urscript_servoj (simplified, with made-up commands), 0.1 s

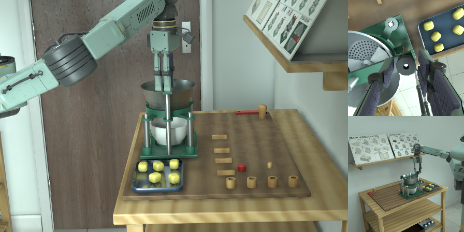R joints 45 110 -68 95 -67 108 80, 690 60 235, 0 0 -100, -36 -93 0, 37. Torso joints 618. Base. Camera 741 -1438 589, -2 96 -29, 100 1 -3
servoj([0.7795, 1.9279, -1.1905, 1.6643, -1.1626, 1.8905, 1.3890])
rq_move(176)
set_torso([0.618])
set_base([0.000, 0.000, 0.0000])

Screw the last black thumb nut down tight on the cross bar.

servoj([0.7747, 1.9121, -1.1796, 1.6659, -1.1740, 1.9019, 0.9232])
set_torso([0.619])
set_base([0.000, 0.000, 0.0001])
